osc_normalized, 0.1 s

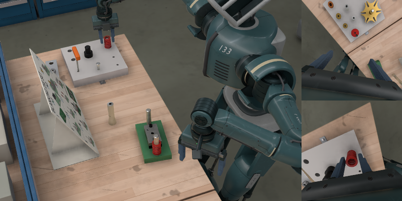R 362 -580 77, 0 0 -100, -99 16 0, 40. L 338 360 243, -1 -2 -100, 66 -75 1, 110. Base. Camera 769 1204 1343, -24 -70 -67, -94 34 -3

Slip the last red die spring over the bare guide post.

[0.000, 0.000, 0.000, 0.000, 0.000, 0.000, 0.34, 0.000, 0.000, 0.000, 0.000, 0.000, 0.000, -1.00, 0.000, 0.000, 0.000]
